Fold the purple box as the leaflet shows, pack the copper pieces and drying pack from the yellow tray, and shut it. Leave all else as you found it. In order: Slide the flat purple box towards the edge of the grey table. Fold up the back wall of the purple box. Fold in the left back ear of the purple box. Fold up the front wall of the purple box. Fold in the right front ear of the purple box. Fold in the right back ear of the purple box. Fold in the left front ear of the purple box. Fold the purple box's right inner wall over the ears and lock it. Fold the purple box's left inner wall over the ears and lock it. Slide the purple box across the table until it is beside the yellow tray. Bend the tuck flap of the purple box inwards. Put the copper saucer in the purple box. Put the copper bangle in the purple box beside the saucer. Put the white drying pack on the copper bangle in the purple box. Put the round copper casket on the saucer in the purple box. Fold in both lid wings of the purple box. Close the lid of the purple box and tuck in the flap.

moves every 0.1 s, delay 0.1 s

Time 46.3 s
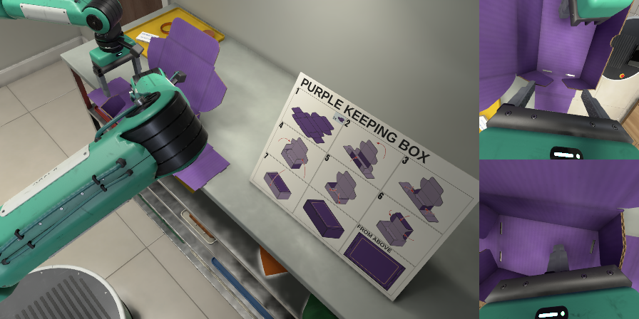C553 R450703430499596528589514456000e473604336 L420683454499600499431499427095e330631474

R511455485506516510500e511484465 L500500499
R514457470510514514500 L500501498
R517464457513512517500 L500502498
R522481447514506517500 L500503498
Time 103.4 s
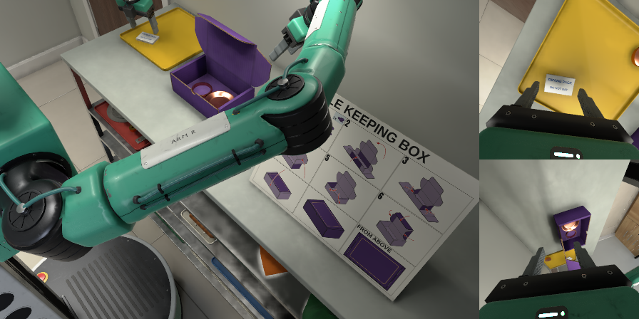C553 R527654448453585525428480433060e520605347 L419694540509598519591500459080e325626508

L501509499500500500505
L502518499
L502520499
L501517499
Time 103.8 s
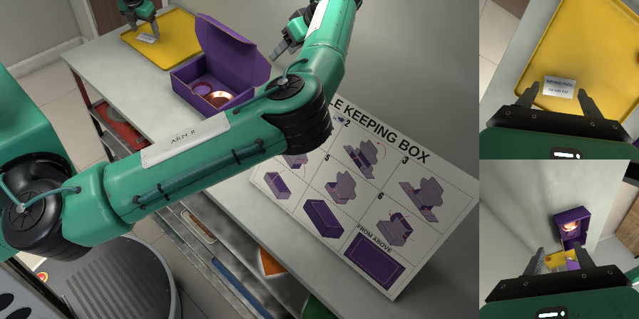C553 R527654448453585525428480433060e520605347 L420700540509598519591500459080e326627509

L500509499
hold
hold
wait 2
L500499499500499500497
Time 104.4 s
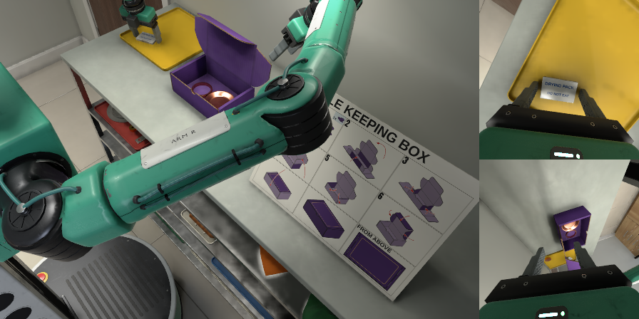C553 R527654448453585525428480433060e520605347 L420703540509598519591500459085e326629509

hold
L499499499500500500497
hold
L500498499500500500497
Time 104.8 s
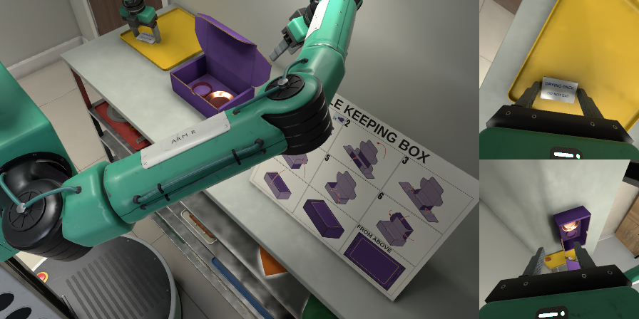C553 R527654448453585525428480433060e520605347 L420703540509598519591500460079e326629509

hold
L500499499500500500497
hold
L499499498501500500497
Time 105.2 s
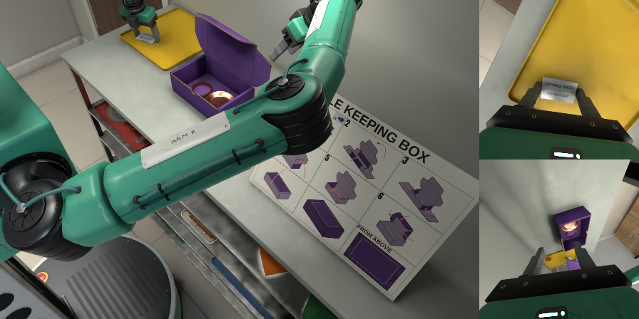C553 R527654448453585525428480433060e520605347 L420703540509598519591500460073e327629509

hold
L500498499500500500497
hold
L500494499
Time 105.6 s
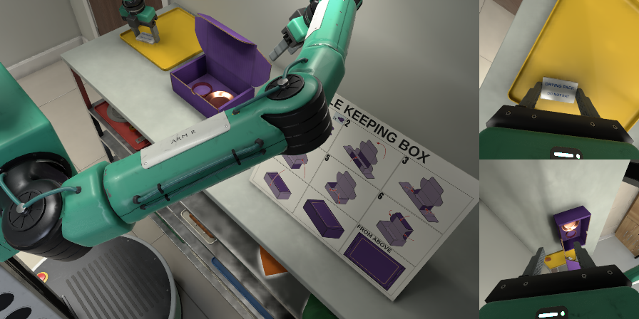C553 R527654448453585525428480433060e520605347 L420703540509598519591500460069e326629509

L500485498
L505475490501499500500e504489500
L513468478502497499500
L521467466503495499500
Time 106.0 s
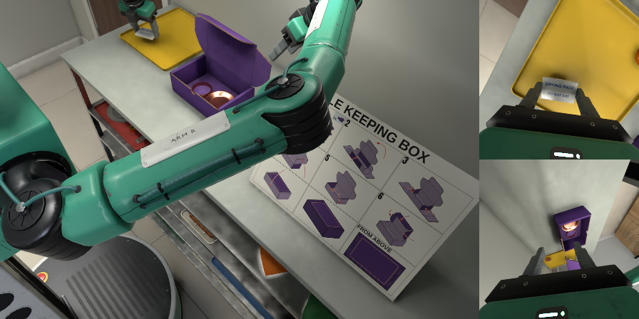C553 R527654448453585525428480433060e520605347 L421696538509598520592500461069e326627509

L525471457503494500500
L531475449503494499500e532485502
L535477443503493499500e541483501
L537481439503493499500e549484499
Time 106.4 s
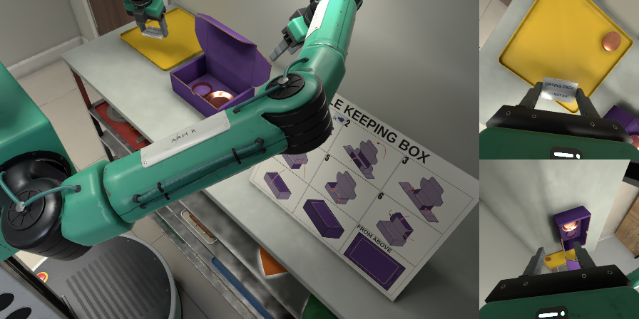C553 R527654448453585525428480433060e520605347 L434684519508596525595500469069e335621509

L538486439503494499500e554485496
L537490442502494500500e557487493
L535494444500494500500e557491490
L534497448499495500500e554494488
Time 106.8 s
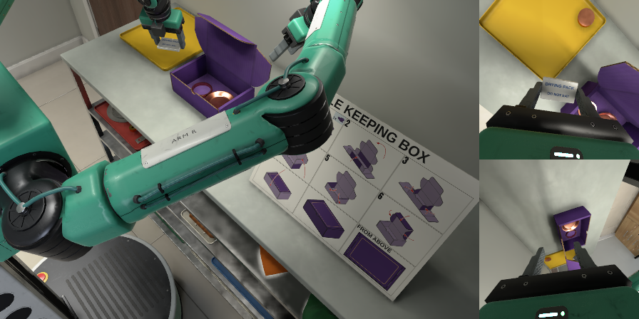C553 R527654448453585525428480433060e520605347 L450679494506595529598500479069e357614508

L533499454e552497485
L532502460500499499500e546500485
L530506466e542505485
L525515478498498500500e532510489
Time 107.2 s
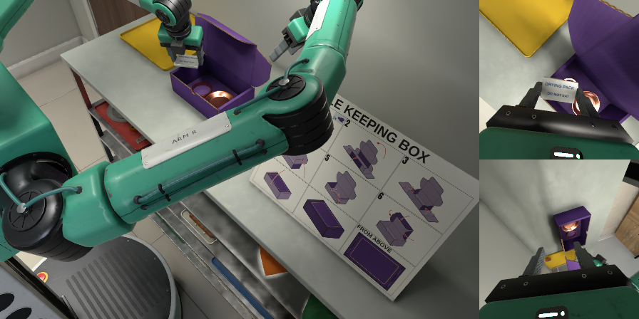C553 R527654448453585525428480433060e520605347 L465680475505596529598500482069e379612502

L516529494496495501500e522519494
L508538504494493500500e511526500
L503539507494494500500e504527503
L500531505496496500500e502520502
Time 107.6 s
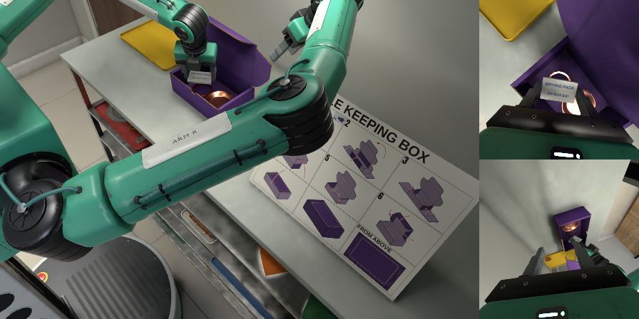C553 R527654448453585525428480433060e520605347 L472693472502597523600500490069e389618499

L499521502
L499510500
L499503499
hold
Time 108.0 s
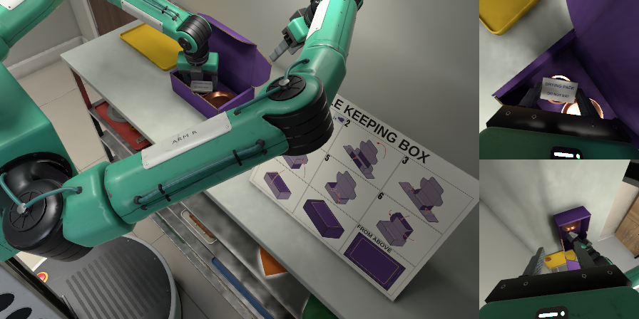C553 R527654448453585525428480433060e520605347 L472701473501598521600500493069e389624500

hold
hold
hold
hold
L499500500
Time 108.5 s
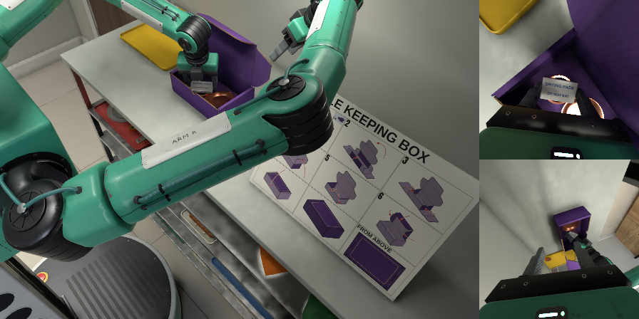C553 R527654448453585525428480433060e520605347 L472701473502598521600500492069e390624500

hold
hold
hold
L499500500500500500508
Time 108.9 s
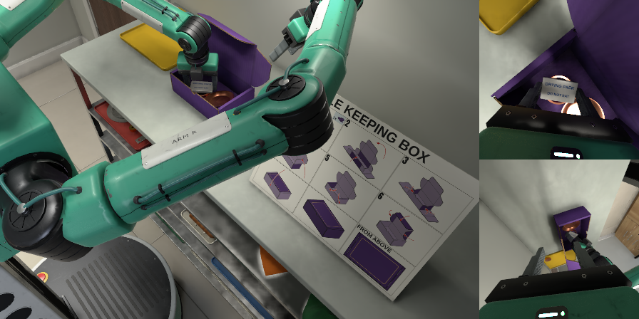C553 R527654448453585525428480433060e520605347 L472701473502598521600500492069e389624500

hold
hold
L499499500
L499491499
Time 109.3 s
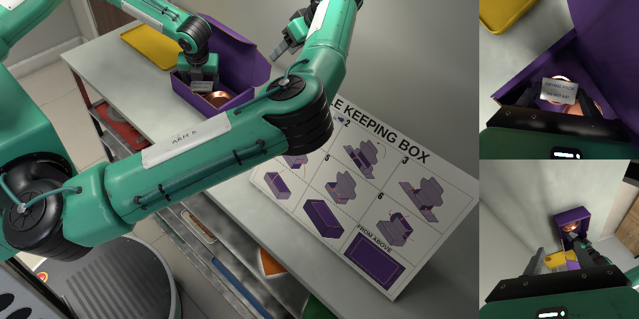C553 R527654448453585525428480433060e520605347 L472701473501598521600500492077e389625500

L499478498501501500500
L496464496504504499500
L491453493507508499500e494471498
L478456506507509499500
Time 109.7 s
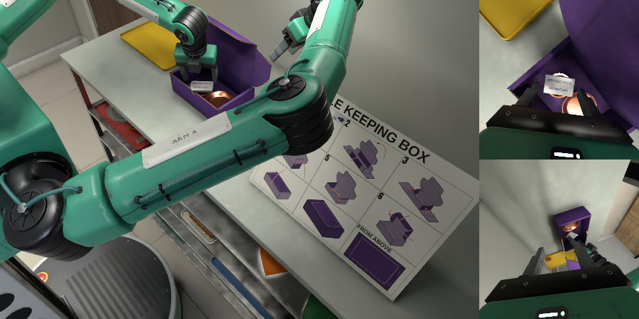C553 R527654448453585525428479433060e520605347 L471690472503597524599500488077e388620500

L462471530
L452486551501502500500e438498521
L451495562500503500500e432503519
L461499559499504500500e443507513
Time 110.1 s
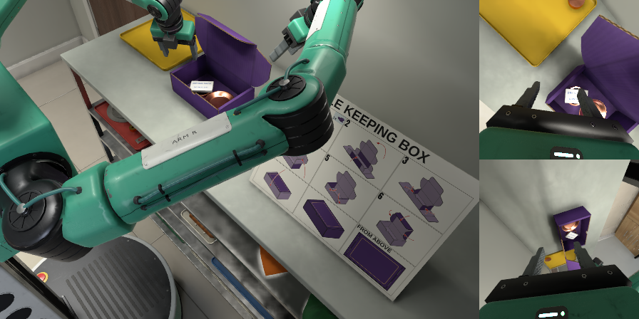C553 R527654448453585525428480433060e520605347 L455680487506596529598500480077e371613505

L477501550499504501500e463508507
L495504545500505501500
L510508547499505501500
L523513552498505501500
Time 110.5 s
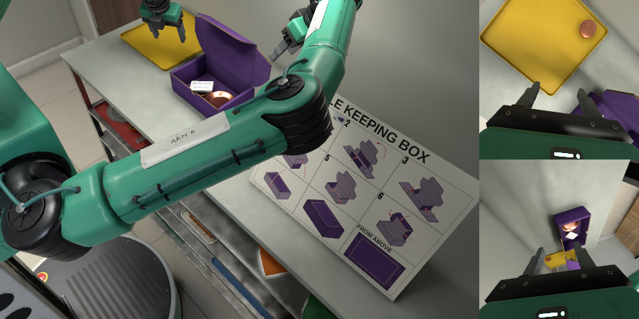C553 R527654448453585525428480433060e520605347 L447681509508596527596500473077e352616509

L534517557497505501500e533513498
L541519556497505500500e545514495
L545519551497504500500e554519491
L545518546498504500500e560522486
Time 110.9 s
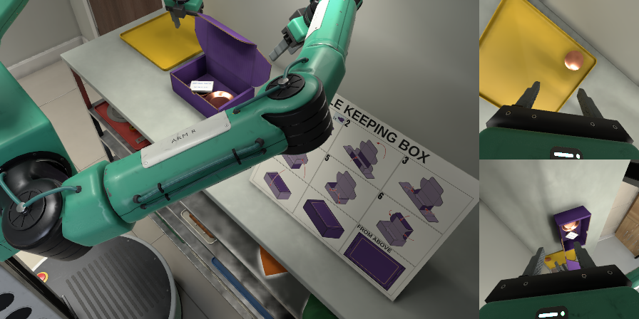C553 R527654448453585525428480433060e520605347 L459688531508597522594500467077e363621508

L533513530499503500500
L514504511
hold
hold
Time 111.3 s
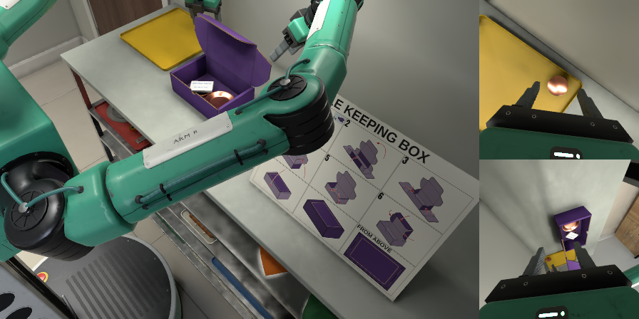C553 R528654448453585525428479433060e520605347 L472694545507598519593500464077e380628504

hold
hold
L501500499
L502500499
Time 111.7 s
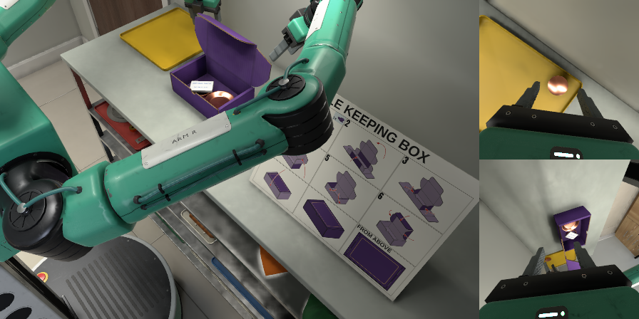C553 R527654448453585525428480433060e520605347 L472694545508598519593500464077e380627504

L501499498
hold
hold
hold
L499509500500500500485
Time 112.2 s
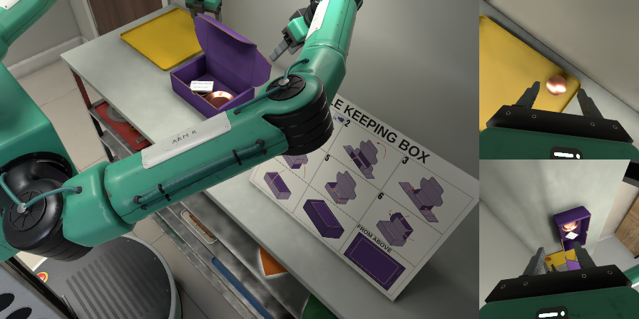C553 R527654448453585525428480433060e520605347 L473694545508598520593500464077e381628504

L498518500
L498521500
L499517500
L500509499
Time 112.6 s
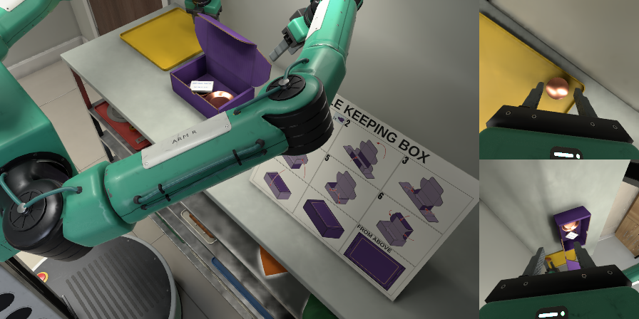C553 R527654448453585525428480433060e520605347 L473699545508598519593500464062e381631504

L499501499
hold
L499499499
hold
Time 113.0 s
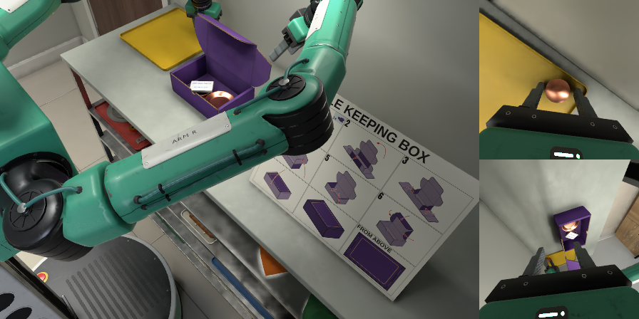C553 R527654448453585525428480433060e520605347 L473703545508598519593500464062e381632504

hold
L498498499
hold
hold
hold
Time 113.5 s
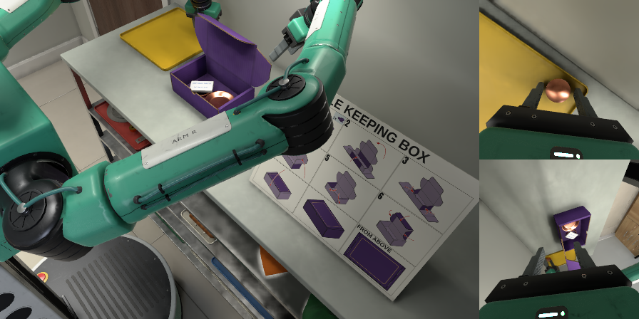C553 R527654448453585525428480433060e520605347 L472703545508598519593500464062e381632504

L499499499500500500482
hold
hold
hold
L499494499500500500494
